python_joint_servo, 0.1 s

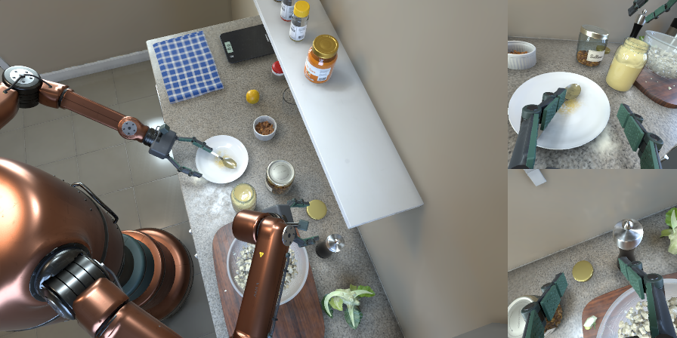R joints -25 82 34 115 -127 77 66, 441 -639 190, 48 -46 -75, -75 -65 -8, 92. L joints 66 31 -92 92 -44 1 -69, 495 -221 72, 15 -90 -41, -99 -17 -1, 91. Torso joints 485. Camera 177 -589 1156, 32 17 -93, 47 -88 1
right.servo_j([-0.438, 1.426, 0.585, 2.005, -2.215, 1.341, 1.147])
right.gripper.move(0.092)
left.servo_j([1.158, 0.544, -1.605, 1.597, -0.763, 0.022, -1.198])
left.gripper.move(0.091)
torso.move(0.485)

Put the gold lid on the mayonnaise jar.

right.servo_j([-0.260, 1.493, 0.322, 1.924, -2.218, 1.275, 1.187])
left.servo_j([1.463, 0.400, -1.895, 1.670, -0.550, -0.299, -1.037])
left.gripper.move(0.115)
torso.move(0.482)
